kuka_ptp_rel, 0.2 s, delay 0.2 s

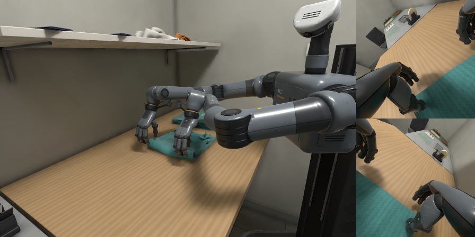R joints 63 47 -49 77 85 -72 -22, 681 -171 865, -9 -14 -99, 53 83 -16, 49, tips 17 14 124, 27 79 125, 6 80 125, -16 81 121. L joints 78 22 -74 99 65 -113 145, 513 -59 863, -9 -13 -99, -53 -83 16, 50, tips 17 -14 124, 27 -80 125, 6 -80 125, -16 -80 121. Torso joints 553. Base. Camera 496 724 1251, 5 -95 -31, -100 -4 -3

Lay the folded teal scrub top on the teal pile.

R: PTP_REL {A1 -1.05, A2 0.04, A3 0.03, A4 0.20, A5 -0.08, A6 1.09, A7 -0.40}
R: GRIP(49.6)
L: PTP_REL {A1 1.21, A2 0.17, A3 -2.56, A4 0.06, A5 0.75, A6 1.88, A7 1.21}
L: GRIP(50.0)
